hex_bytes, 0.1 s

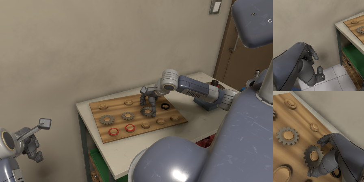R 78 566 800, 0 100 1, -47 0 88, 84, tips 15 -3 125, 24 97 126, 7 96 125, -10 40 66, -21 39 60. L -286 492 446, 21 94 26, 54 11 -84, 11, tips 17 -28 107, 18 -65 108, 6 -44 74, -10 -40 66, -21 -39 60. Base. Camera 1405, 2 51 86, 100 -4 0

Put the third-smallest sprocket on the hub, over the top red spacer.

7FE7FA82A8008008001EE800800800800800800800800800800800800800800800800800800800800800E18800800800800800800800800800800800800800800800800800800
